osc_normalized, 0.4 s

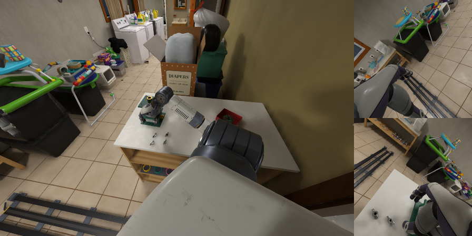R 483 -389 140, 1 0 -100, 95 31 1, 54, tips 15 12 124, 23 81 125, 6 81 126, -10 40 66, -21 39 59. L 625 -5 405, 0 0 -100, -100 0 0, 96, tips 15 12 123, 21 -106 124, 4 -106 125, -13 -107 122, -28 -104 102. Base. Head -58 46. Camera 92 -69 660, 37 -60 -72, -85 -52 0

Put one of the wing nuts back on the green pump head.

[-0.190, 0.257, -0.399, -0.003, -0.004, -0.030, -0.14, 0.000, 0.000, 0.000, 0.000, 0.000, 0.000, 0.000, 0.000, 0.000, 0.000, 0.000, 0.000, 0.000, 0.000, 0.000, 0.000, 0.000, 0.000, 0.000, 0.000, 0.000, -1.00, 0.000, 0.000, 0.000, 0.000, 0.000, 0.000, 0.000, 0.000, 0.000, 0.000, 0.000, 0.000, 0.000, 0.000, 0.000, 0.000, 0.000, 0.000, 0.000, 0.000]
